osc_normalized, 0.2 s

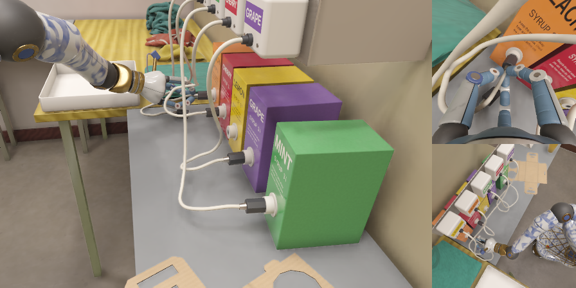R 586 575 68, 87 34 -35, 39 -92 6, 6, tips 0 -9 147, 11 6 144, -8 7 148. Camera 603 -339 474, 6 85 -53, 100 -5 4

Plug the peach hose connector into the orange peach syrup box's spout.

[0.001, -0.001, 0.000, 0.000, 0.000, 0.000, 0.67, 0.000, -0.045, 0.001, 0.013, 0.013, 0.007, -0.046, 0.030, 0.007]
